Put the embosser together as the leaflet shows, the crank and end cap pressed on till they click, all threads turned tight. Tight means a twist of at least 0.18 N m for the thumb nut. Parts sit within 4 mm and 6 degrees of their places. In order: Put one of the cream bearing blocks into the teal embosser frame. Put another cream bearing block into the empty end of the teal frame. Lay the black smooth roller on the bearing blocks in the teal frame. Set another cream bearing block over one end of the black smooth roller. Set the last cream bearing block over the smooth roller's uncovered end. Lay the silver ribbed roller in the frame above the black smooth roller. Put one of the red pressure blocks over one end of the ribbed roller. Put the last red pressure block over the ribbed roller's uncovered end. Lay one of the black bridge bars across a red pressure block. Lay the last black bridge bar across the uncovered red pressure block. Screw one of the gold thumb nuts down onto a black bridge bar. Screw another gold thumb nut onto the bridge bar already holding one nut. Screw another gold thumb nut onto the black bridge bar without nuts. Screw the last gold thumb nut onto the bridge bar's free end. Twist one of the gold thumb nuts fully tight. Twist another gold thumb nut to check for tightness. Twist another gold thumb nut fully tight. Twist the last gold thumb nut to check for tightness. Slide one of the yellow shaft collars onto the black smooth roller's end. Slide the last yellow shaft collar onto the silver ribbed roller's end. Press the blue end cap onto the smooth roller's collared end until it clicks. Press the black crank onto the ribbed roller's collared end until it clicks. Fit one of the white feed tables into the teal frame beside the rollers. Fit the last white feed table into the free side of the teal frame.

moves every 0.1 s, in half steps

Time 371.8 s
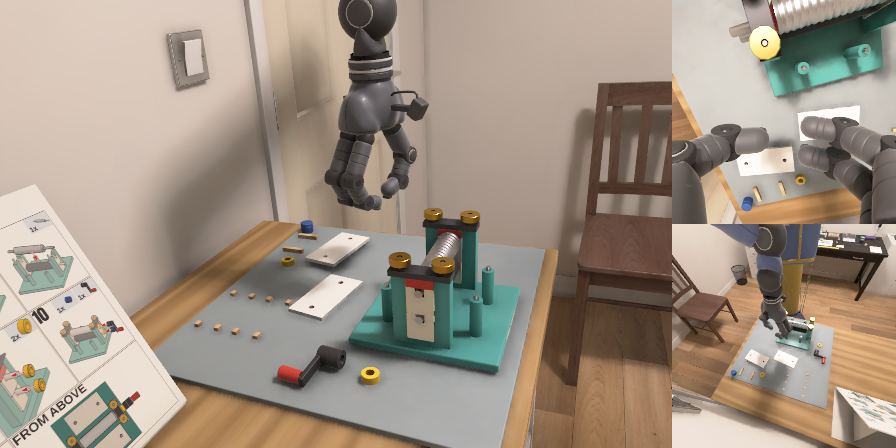C523 R507568441500600501431500428027t500474658i515524660m485524660e566441523

R426550540502504502500e480540488
R426550538502504504500e478542486
R424550538502504504500e478542484
R424552540502504504500e476544478
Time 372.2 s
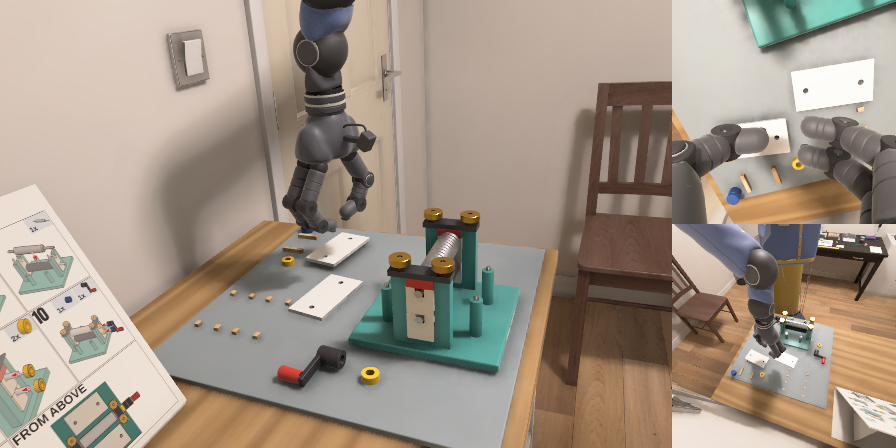C523 R488581452499600502428501430027t500474658i515524660m485524660e562449519

R424552540502504504500e476546476
R424552540502504502500e476548474
R426548538502504502500e474554470
R434544534502504504500e478570482
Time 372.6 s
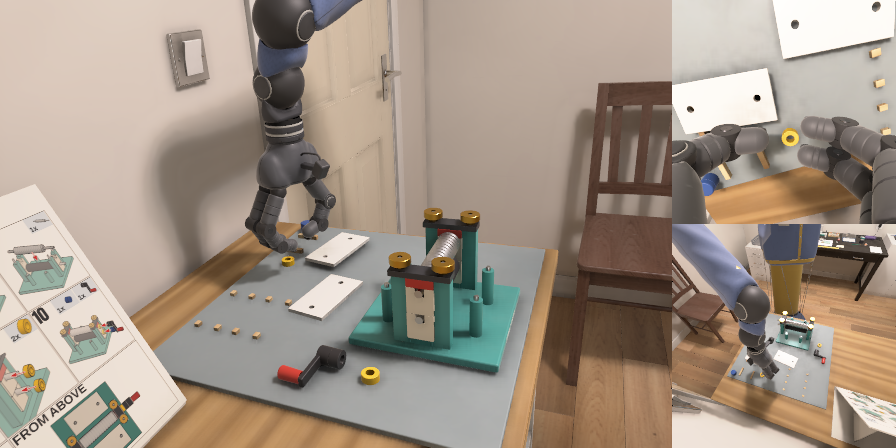C523 R471592461499600502426501433027t500474658i515524660m485524660e557458514

R462528520e488558496
R490508506e496526500
hold
hold
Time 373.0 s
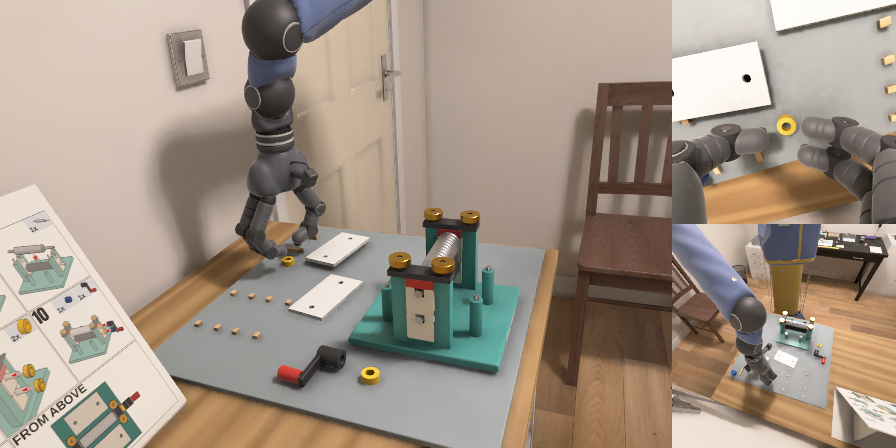C523 R468594463498600503426500433027t500474658i515524660m485524660e556464514

hold
hold
R500500498
hold
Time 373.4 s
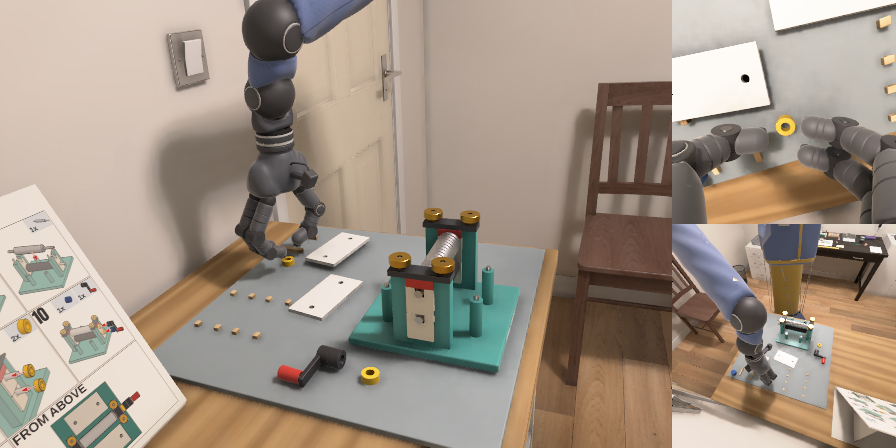C523 R468595463498600503426500433027t500474658i515524660m485524660e556464514

hold
hold
R502522498t500504500i500495500m500495500
R502542498
R504534498t500504500i500495500m500495500
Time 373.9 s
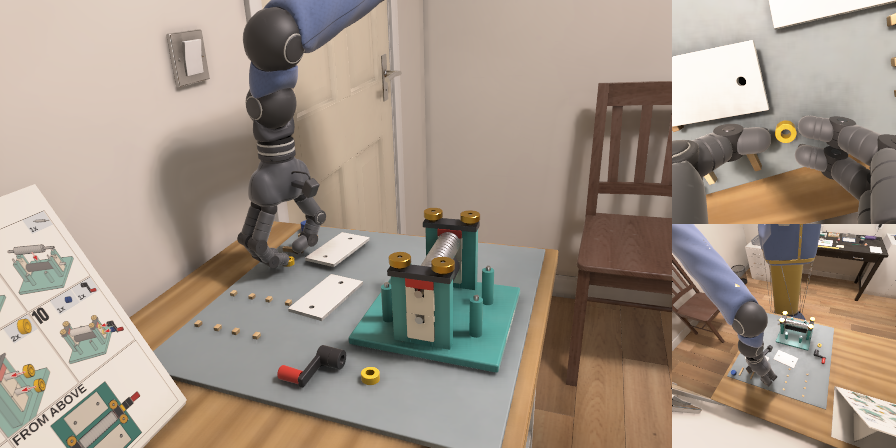C523 R468600463498600503426501433021t500477659i515521660m485521660e555468513

Rt500503500i500495500m500495500
R502496498t500503500i500495500m500495500
Rt500503500i500495500m500495500
Rt500504500i500495500m500495500
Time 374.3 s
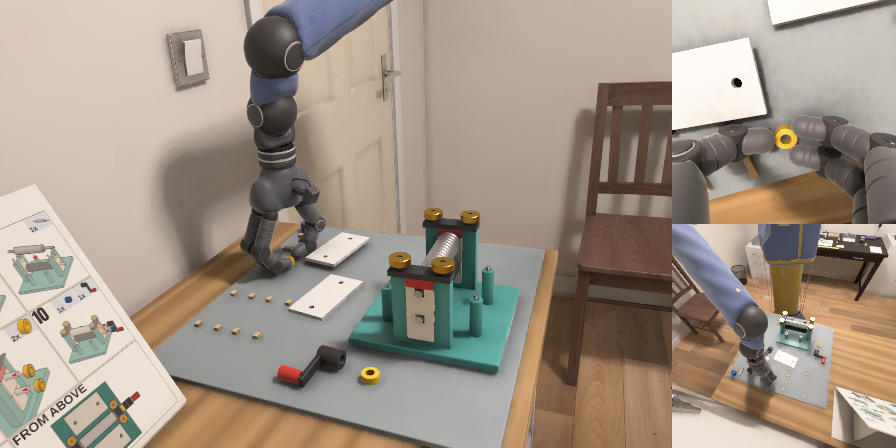C523 R468601463498600503426500433013t500480659i515516660m485516660e555468513

Rt500504500i500495500m500494500
Rt500500499i500499499m500499499
Rt500501498i500498498m500498498
R504492498498500502500t500502498
R510462498492506506500t500504499i500497499m500497499
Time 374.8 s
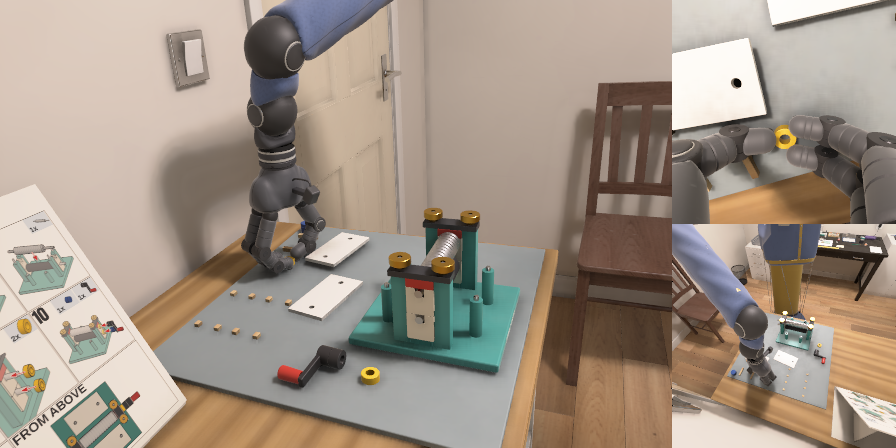C523 R468601463497600502426500433010t500481658i515513660m485513660e555468514

R520434496484516508500e536474566
R534442494474524512500t500503499e552480592
R546466490466528514500e568508616
R556484488462530514500m500497498
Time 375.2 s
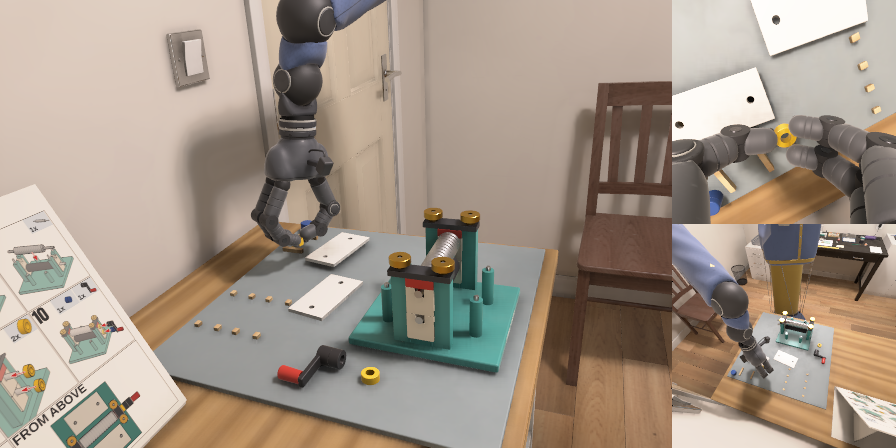C523 R474590461488598487417482447009t500482659i515514660m485513661e567464533

R562492486458530512500
R568498484456530510500
R574498482454530508500e604572616
R580496478450530506500e610572606
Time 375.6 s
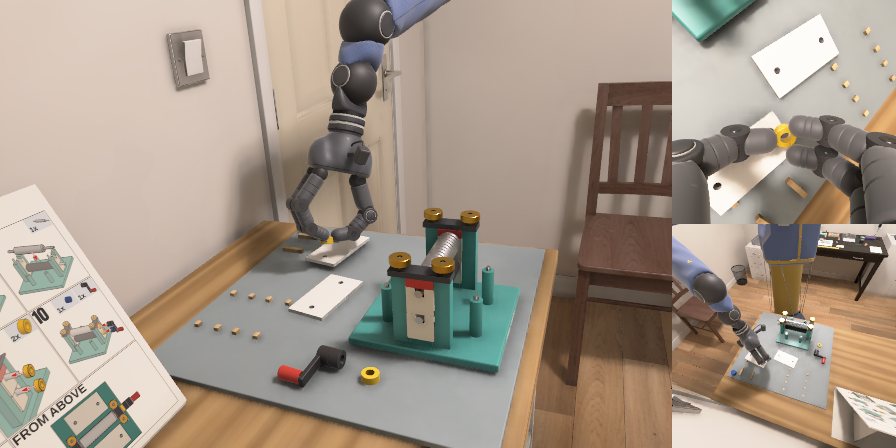C523 R486590458475591466411465471009t500482659i515513660m485513660e587476559

R588498478446532504500e622580602
R594500478440532502500e630586594
R598502476436530500500e632582582
R596500476436526500500e624574566
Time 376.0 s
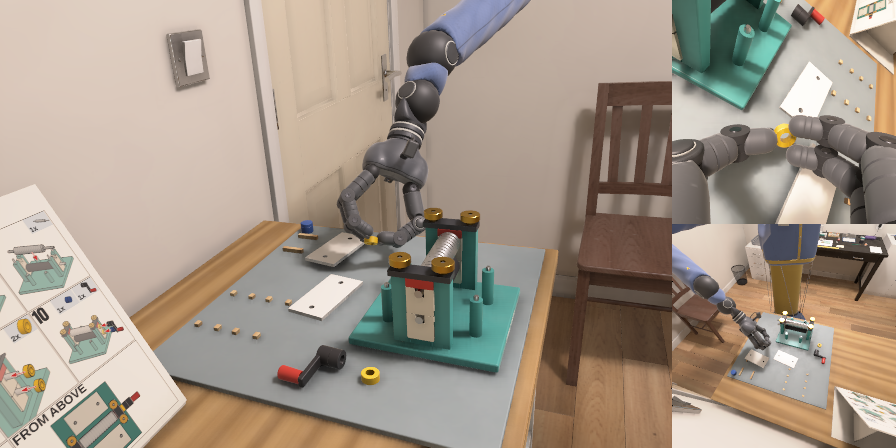C523 R506589451460568438410459514009t500482659i515513660m485513660e613492578

R592502476436522498500e610570550
R588502478438518494500e592560536
R584502480440514494500
R580504480440512494500
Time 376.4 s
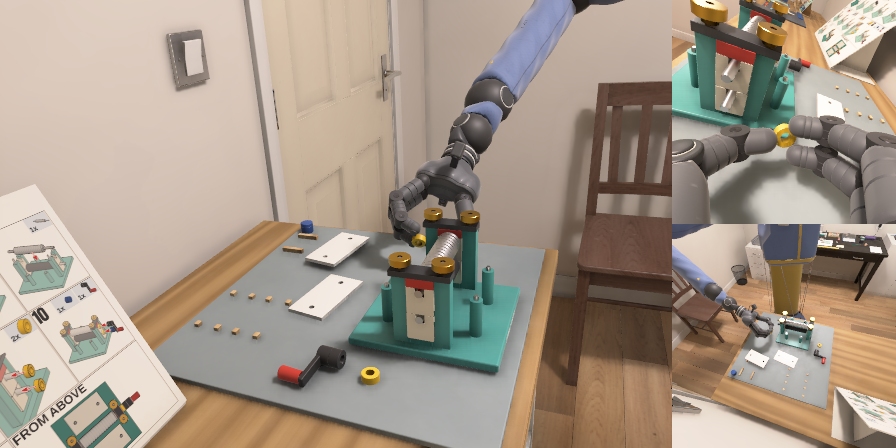C523 R523589447452542423412472539009t500482659i515513660m485513660e633504585

R576504478440510492500
R554502472446506492500
R534504466456502494500
R516504476474500498500e486538486
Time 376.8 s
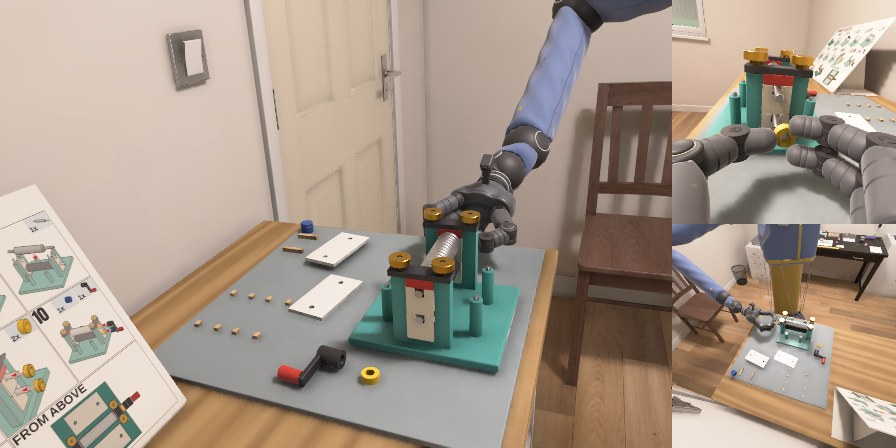C523 R536588441449512415414496551009t500482659i515513660m485513660e637517585

R506502490
hold
hold
R500500488500502502500
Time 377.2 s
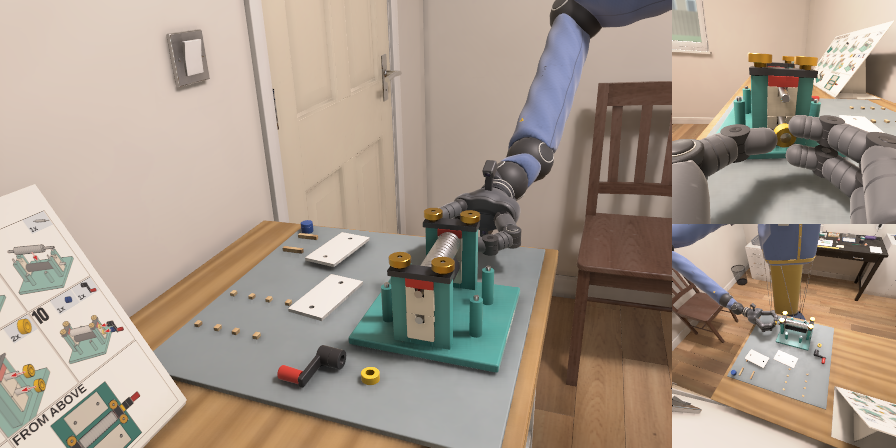C523 R537589439449506414414500551009t500482659i515513660m485513660e636518584

R494502478
R492500476
R494498480
R498498488
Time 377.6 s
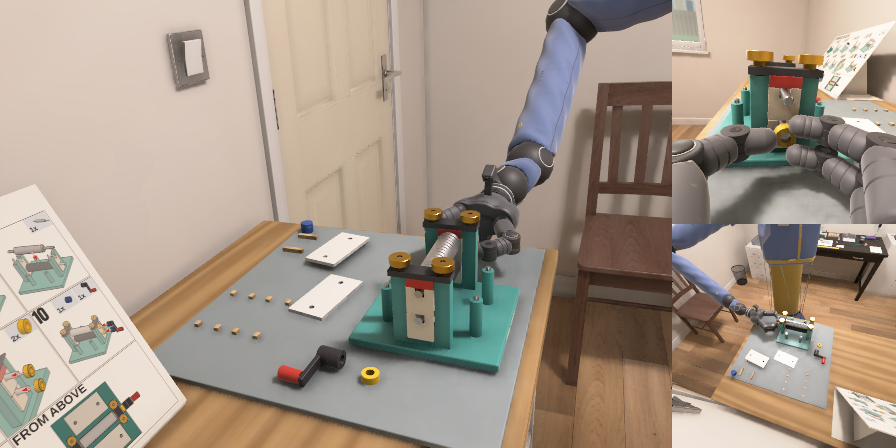C523 R535589435448506415414500552009t500482658i515514661m485513660e633521582

hold
hold
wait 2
R500498492
R498498486t500502499i500496498
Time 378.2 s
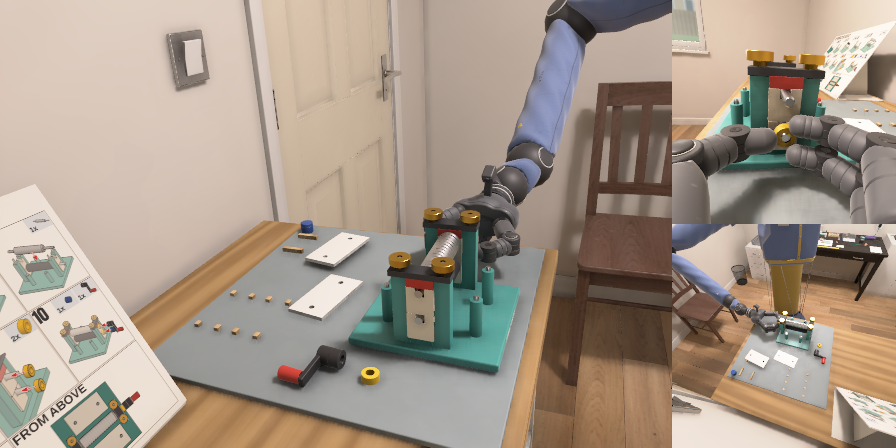C523 R535589434448506415415499552009t500482658i515514661m485513660e632521582

R496498482502502500500
R496498484
R498498488
hold
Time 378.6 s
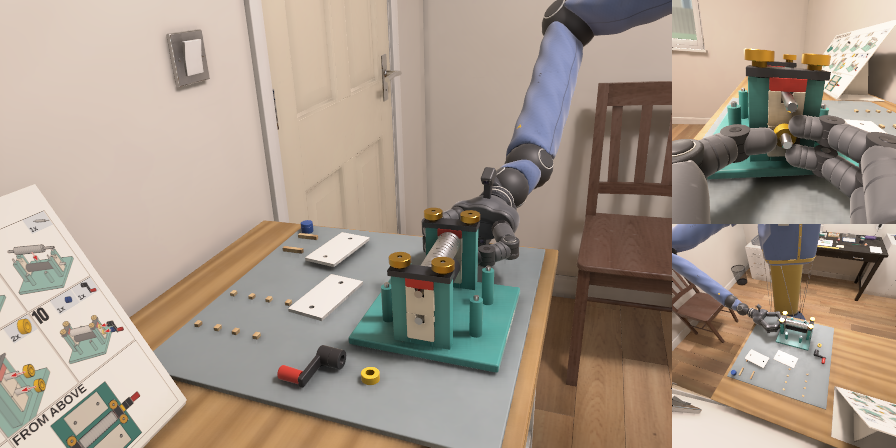C523 R534589432447506415415499553009t500482658i515514660m485513660e630522581

hold
Ri500497498m500499499
Rt500501500i500499500m500499500
Rt500499500i500501500m500501500
Rt500497500i500502500m500502500
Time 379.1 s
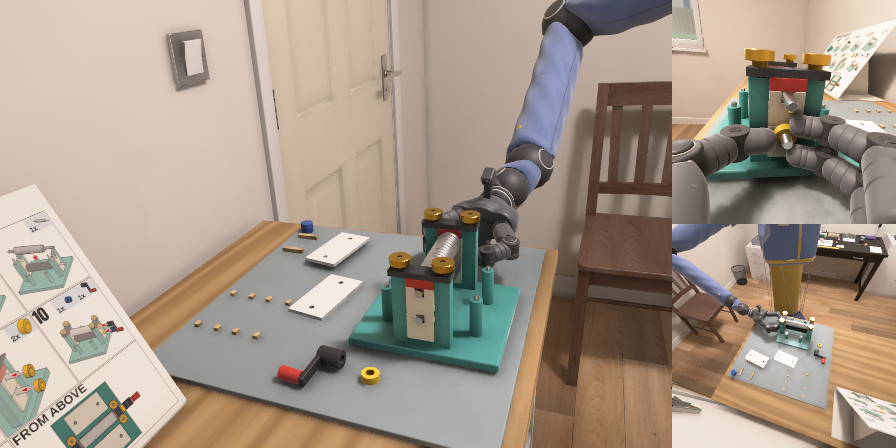C523 R534589432447506415415499553009t500482658i515514661m485513660e630522581

Rt500496500i500504500m500504500
Rt500495500i500505500m500505500
Rt500493501i500509500m500509500
Rt500493502
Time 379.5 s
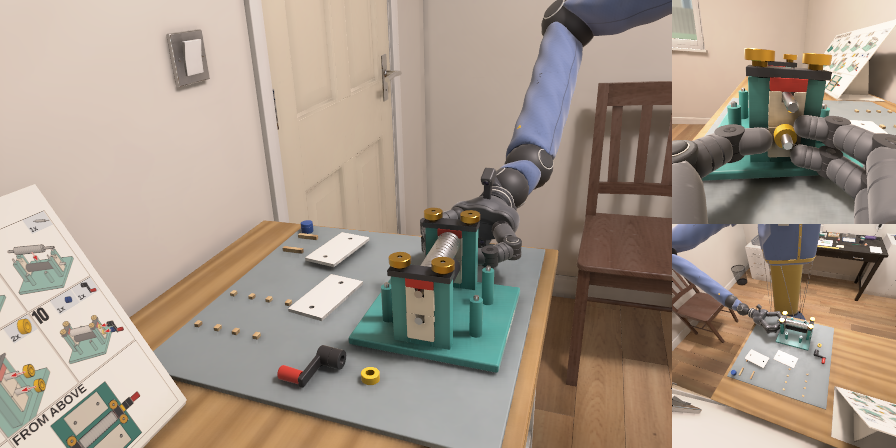C523 R534589432447506415415499553020t500477658i515520661m485519660e630522580

Rt500494501
Rt500500499
R502496498t500502499m500501500
hold
R502496500
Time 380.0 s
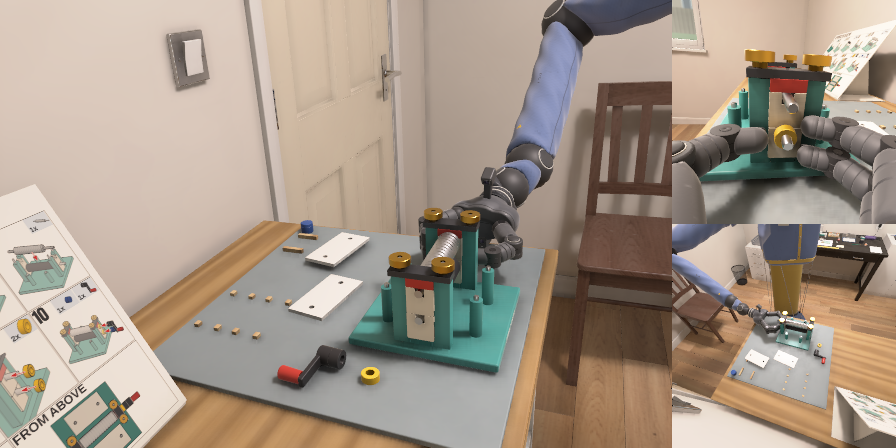C523 R534589432447506415415499553028t500474658i515525661m485524660e630522580

hold
hold
hold
R518498532e524482514
R532496564504498502500e552460532
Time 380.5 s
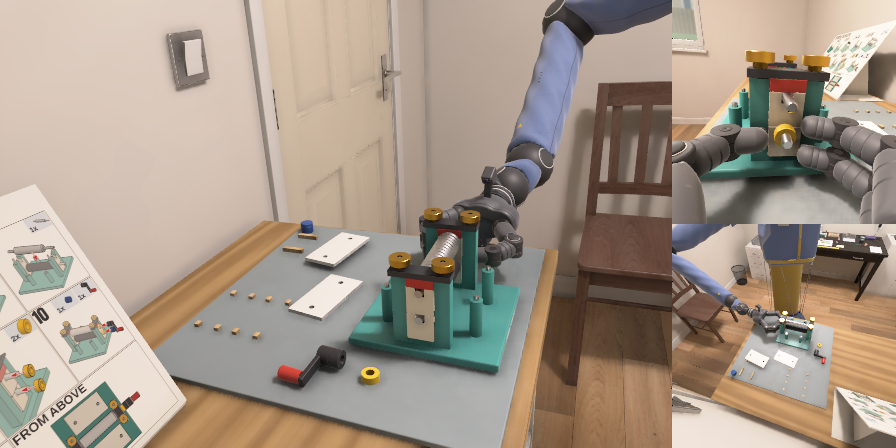C523 R535589434447506415415499553028t500474658i515525661m485524660e632521582

R536484576518498510500
R530470564536496518500
R512456532548492522500
R494446494554488526500
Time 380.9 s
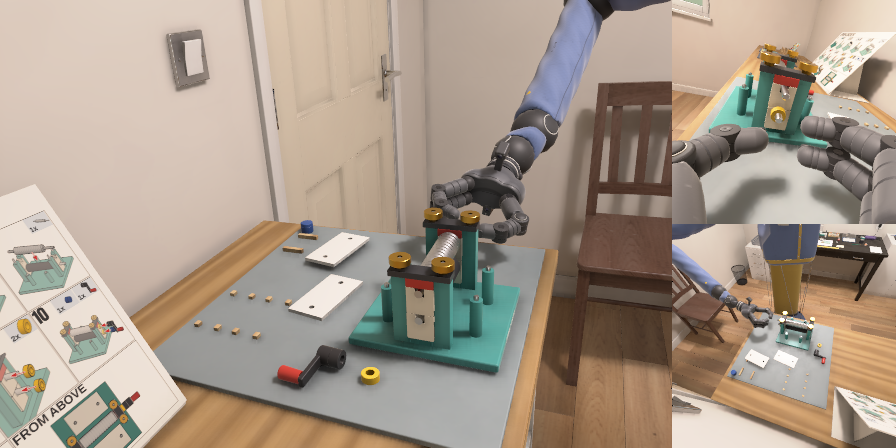C523 R541584447448520417415478548028t500474658i515525661m485524660e646507589

R480440468558484526500
R472434456558482524500
R470428448556480522500
R470422442554478522500
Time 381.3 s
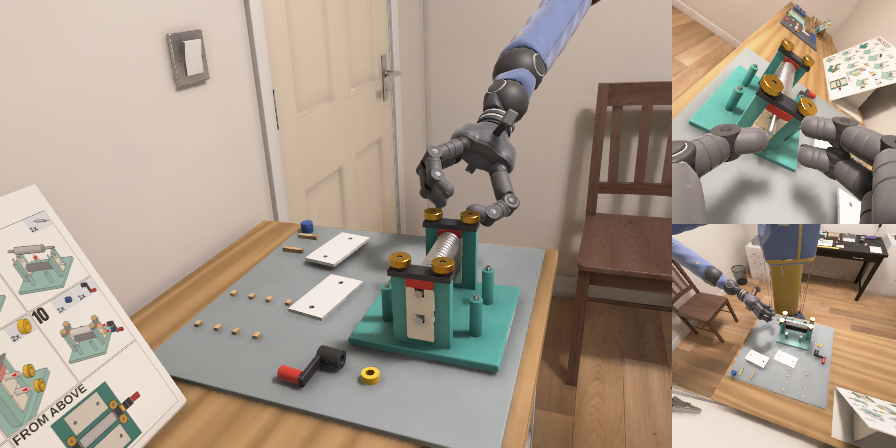C523 R536574441452541423417450525028t500474658i515525661m485524660e638498588

R468420442552474520500
R466422440550472518500e386432452
R464428440550470516500e374422438
R466438440550468514500e374414426
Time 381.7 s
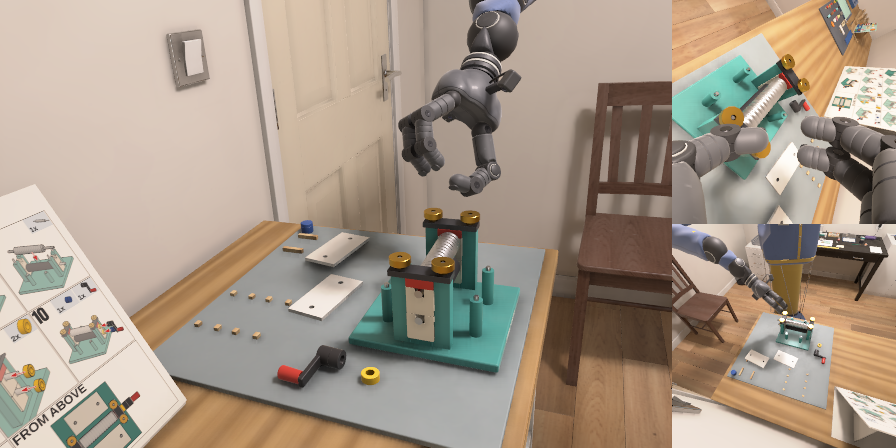C523 R529558429458562434425435487028t500474658i515525661m485524660e614485578

R466450438548468512500e376410414
R466460436544466510500
R464472434544466508500
R462486432540466506500
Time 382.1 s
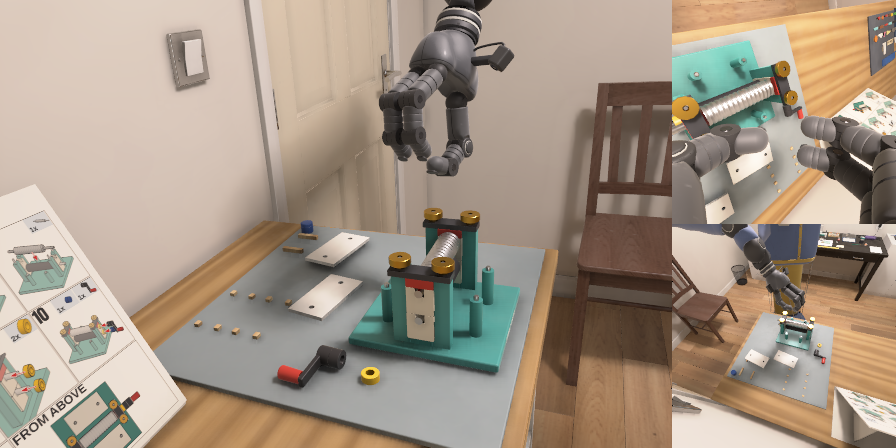C523 R519548416467580450441441444028t500474658i515525661m485524660e588466558

R460498428538466504500
R460506428536464504500e410440370
R462514428536464502500e417446366
R462520430534464500500e425456364
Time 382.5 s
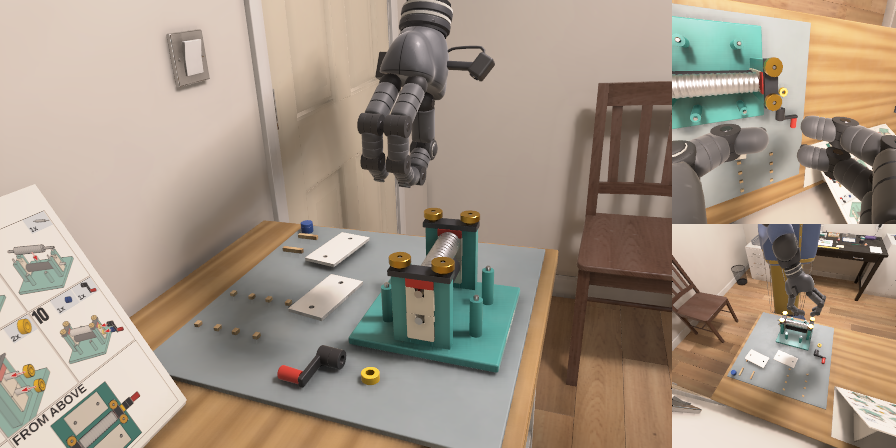C523 R511549403476590464459457420028t500474658i515525661m485524660e567453530

R464524436534460498500
R468524444534458498500
R470532446534456496500
R470544446532456494500
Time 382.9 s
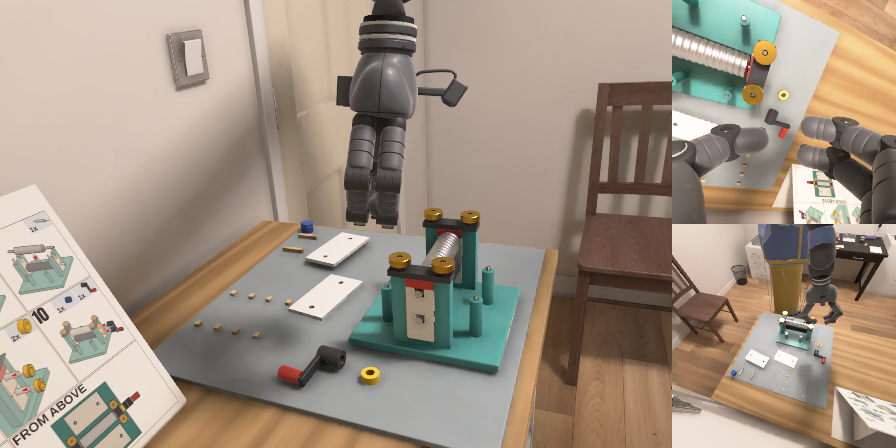C523 R503555391487597482486480403028t500474658i515525661m485524660e554446500

R474564452528462492500e461506358
R484586468522468492500e470524386
R494598484514476496500e476544424
R500602496506490500500e480560462
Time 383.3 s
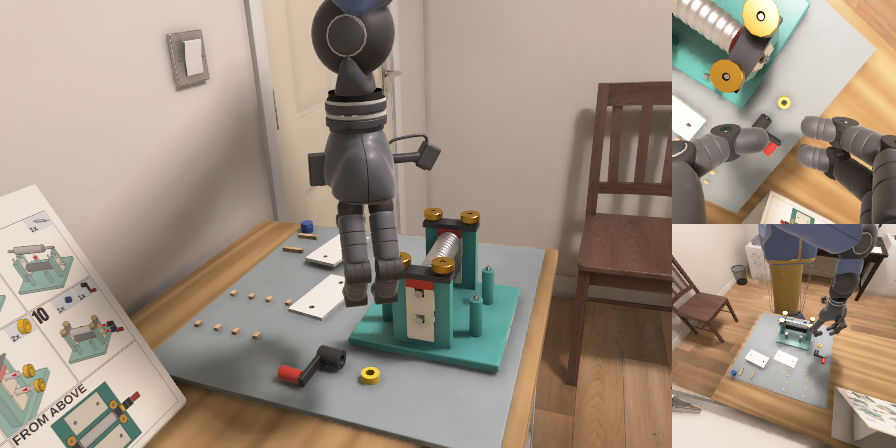C523 R498574382497600498515499401028t500474658i515525661m485524660e547450476

R504600502
R504592500
R502568498e488566496
R502532496e494540502
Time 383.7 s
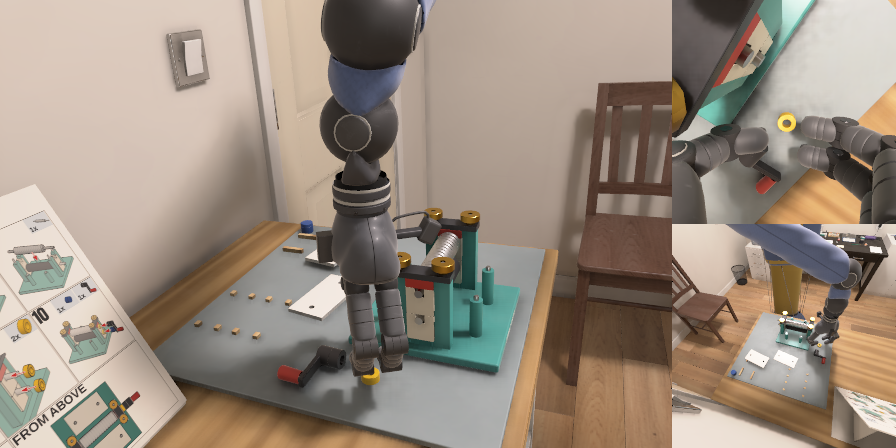C523 R498593383497600499515500401028t500474658i515525661m485524660e544464473

Re498516502
R504496498
hold
R502510498t500505500i500494499m500495500
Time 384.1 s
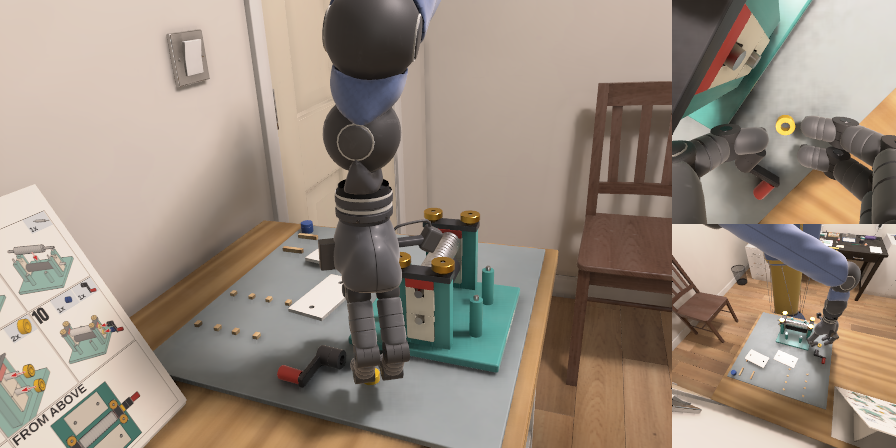C523 R499594382496600499515499401028t500474658i515525661m485524660e544465474

R502532498
R504540498500498502500m500495500
R504522498t500503500i500495500m500495500
Rt500503500i500495500m500495500
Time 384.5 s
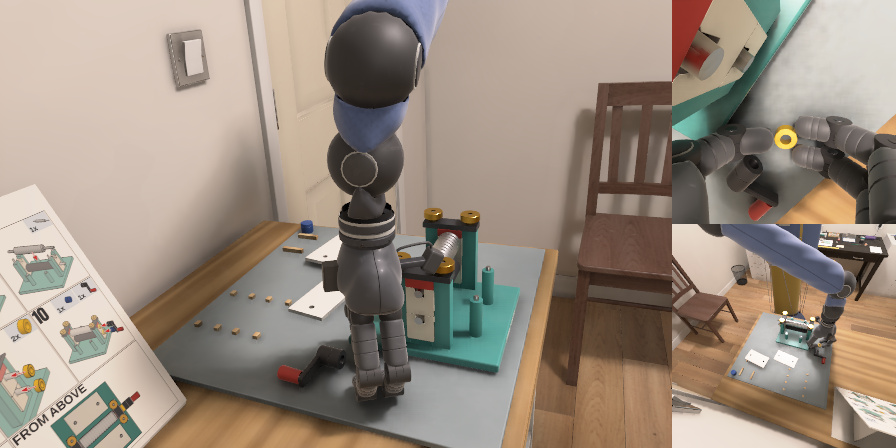C523 R499601382496600499516500401018t500479659i515519660m485519660e543470473

Rt500503500i500495500m500495500
Rt500504500i500495500m500495500
Rt500504500i500495500m500495500
Rt500500499i500499500m500499500
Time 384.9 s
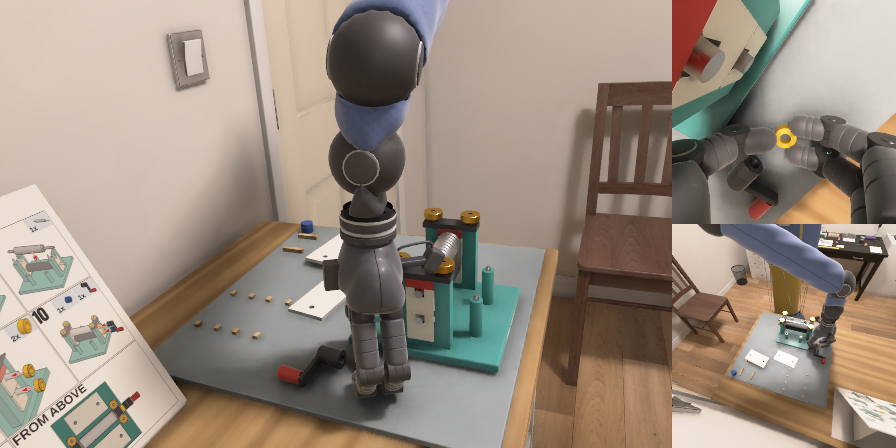C523 R499601382495600499516499401010t500482659i515514660m485514661e543469474

R502500498t500501498i500498498m500499498
Rt500502498m500498498
R502482498m500499499
R502442498t500502499i500499499
